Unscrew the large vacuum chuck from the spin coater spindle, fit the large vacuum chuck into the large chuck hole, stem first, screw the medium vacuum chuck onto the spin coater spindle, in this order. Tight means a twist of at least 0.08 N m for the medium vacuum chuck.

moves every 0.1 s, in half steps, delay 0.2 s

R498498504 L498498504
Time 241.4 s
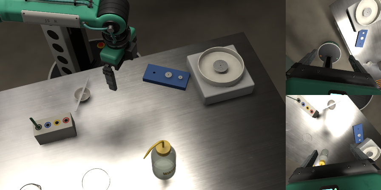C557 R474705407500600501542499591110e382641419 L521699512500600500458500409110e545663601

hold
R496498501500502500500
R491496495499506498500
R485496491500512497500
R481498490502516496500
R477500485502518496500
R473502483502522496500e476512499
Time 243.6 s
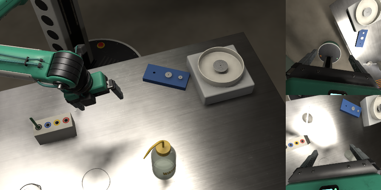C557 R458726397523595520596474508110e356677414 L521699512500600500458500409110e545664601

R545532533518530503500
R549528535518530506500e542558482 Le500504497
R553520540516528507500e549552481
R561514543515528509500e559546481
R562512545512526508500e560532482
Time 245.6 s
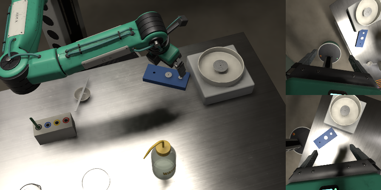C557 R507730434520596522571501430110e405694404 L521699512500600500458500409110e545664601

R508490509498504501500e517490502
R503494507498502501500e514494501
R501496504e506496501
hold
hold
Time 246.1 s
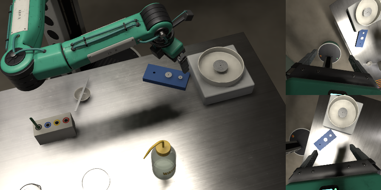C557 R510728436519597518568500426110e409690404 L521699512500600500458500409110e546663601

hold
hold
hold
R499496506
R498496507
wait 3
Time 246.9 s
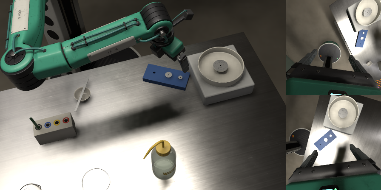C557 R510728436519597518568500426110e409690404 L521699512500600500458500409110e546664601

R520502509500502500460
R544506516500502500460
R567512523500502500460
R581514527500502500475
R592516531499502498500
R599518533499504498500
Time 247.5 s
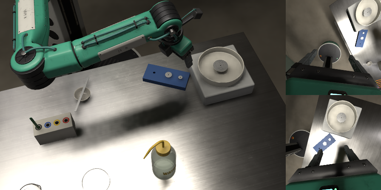C557 R518730439519597518567501426066e418690406 L521699512500600500458500409110e546664601

R600520535e601502536
R599522533499504498500
R589528531499506498500
R571538524
R543542514499502498500
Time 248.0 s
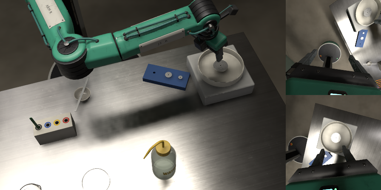C557 R545735447520597517565501424059e443691414 L521699512500600500458500409110e546663601

R515542506499502498500
R498526501
hold
hold
hold
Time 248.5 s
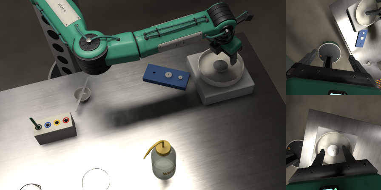C557 R555746451520597516563500422059e453696420 L521699512500600500458500409110e546663601

R496514501500506500500
R490530500500512500500
R490536500500516500500e492512496
R491534502500520500500
R494530502500520500500
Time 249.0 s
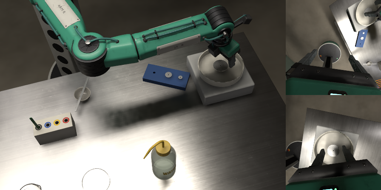C557 R554749450521597515559500419059e451698419 L521699513500600500458500409110e546663601

R497522503500514500500
R498512501
R498502501500502500500
hold
hold
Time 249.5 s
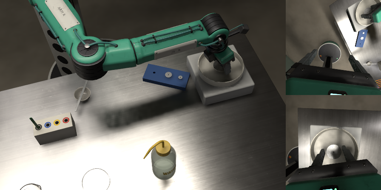C557 R553757450522597513548500412059e450700418 L521699512500600500458500409110e545664601

R500496503499490498460
R498496504499474498460
R497498505498440501460
R495498507498404501490e524506517
R492498506500386500490e537504524
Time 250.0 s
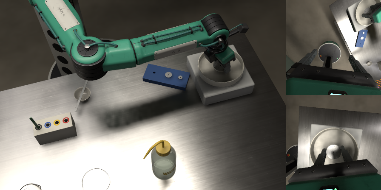C557 R553757450522597514555500416049e450701418 L521699513500600500458500409110e545664601

R491498505500382500490e548504531
R491498505500380500500e553502537
R491500502498380501500e551498541
R490500500497380500500e551492541
R492500499497382500500e552492542
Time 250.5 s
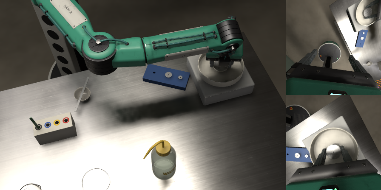C557 R552757451499596526600500502048e459701424 L521699513500600500458500409110e545664601

R493500498498382501500
R493500498498380501500
R495500497498380501500e530486530
R496500495498380501500
R498500494497380500500
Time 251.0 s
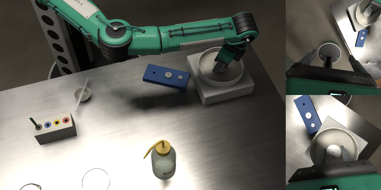C557 R550756450477597511542500591048e469699434 L521699513500600500458500409110e545663601

R499500496497382500500e501486502
R502498496497382500500
R503498497497380500500
R503498497499380498500e481486480
R504498499499380498500
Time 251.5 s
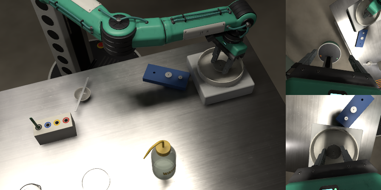C557 R550756448480597484437499577048e471695434 L521699513500600500458500409110e546663601

R506498501499380498500
R505498503499382498500e465494469
R505498506499382498500
R505498506500380497500
R503498507502380499500e460504470
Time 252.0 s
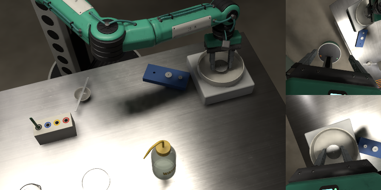C557 R552756448505597475403499477048e463691427 L521699513500600500458500409110e546663601

R502498509500382500500e465504477
R500498510500382500500e472508481
R500498510500388500500
R498498507500426500500
R498498504500470500500
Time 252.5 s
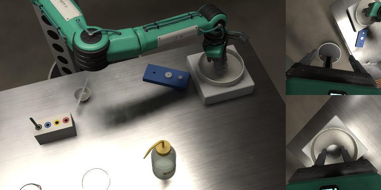C557 R553756449525597494478500402048e452692419 L521699512500600500458500409110e545664601

hold
hold
R497498503500510500510
R498498501500526500508
R497498500500562500500
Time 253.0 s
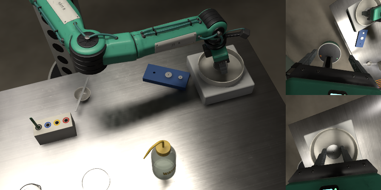C557 R553756450525597503512500401048e451694418 L521699513500600500458500409110e545664601

R497496497500598500500e525488515
R497498497500616500500
R496498498500618500500
R493500498500618500500e545498530
R493498498500618500500
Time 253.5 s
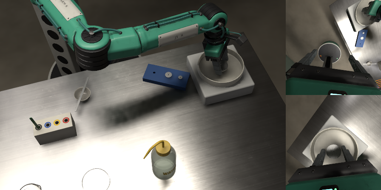C557 R553756448522597487448500415056e455692421 L521699512500600500458500409110e545664601

R492496499500618500500
R491498502500618500500e545506536
R493498503500618500500e543504537
R493496503500618500500
R492498506500616500500
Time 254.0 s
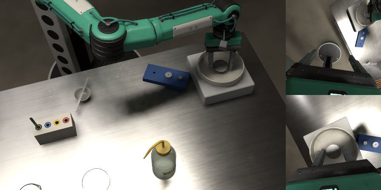C557 R551757448498597475400500509056e465692429 L521699513500600500458500409110e545664601

R492500506500616500500
R495498507500618500500e519516520
R495498507500618500500e513512513
R496498508500616500500e507514505
R498500507500618500500e493520495
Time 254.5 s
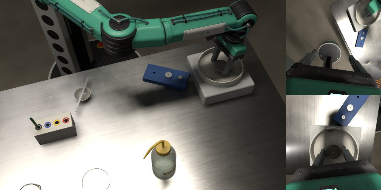C557 R550756449476597491464500593056e471696435 L521699513500600500458500409110e545664601

R501498507500618500500
R501498507500618500500e475514479
R502496506502616499500
R504496505502616499500
R505498503500618500500e459508469
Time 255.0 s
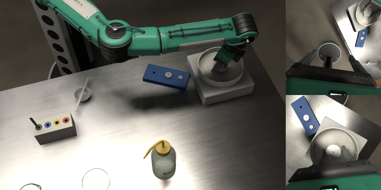C557 R550756451481597517567500574056e467699432 L521699513500600500458500409110e545664601

R504498502500618500500
R504496502502618499500
R503498500502618499500e460498473
R504498499502616499500
R504496499502608499500
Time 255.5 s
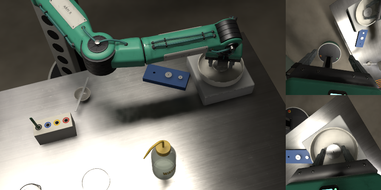C557 R552756451504597525599500484056e455702422 L521699513500600500458500409110e545664601

R501496502500570500500
R498498501500526500500
hold
R498498501
R500498503500498500460
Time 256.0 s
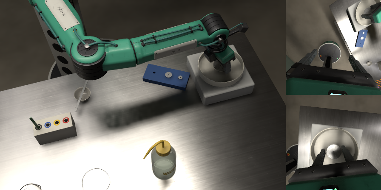C557 R553756450522597513552500415056e450700418 L521699513500600500458500409110e545664601

R498498504500490500460
R497498503500478500460
R495498504498444501490
R494498505498408501490e524504517
R492498506500388500490e535502523
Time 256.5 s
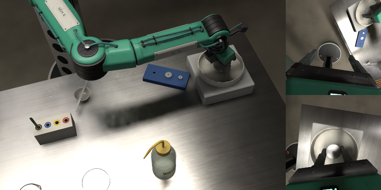C557 R553756450521597516559500419048e450701418 L521699512500600500458500409110e545664601

R491498505500382500500e549502532
R493498503497382500500e550500536
R491498502497382500500e557498541
R492498499498380501500e555496546
R492498499500380500500
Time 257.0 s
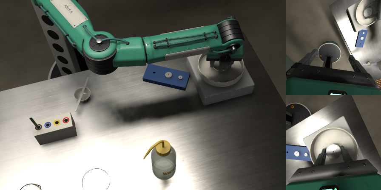C557 R552756451498597526600500506048e459701424 L521699512500600500458500409110e545664601

R493498498499382498500
R495498497497382500500e539488535
R495498497498382501500
R496498495498380501500e519484520
R498498494497380500500
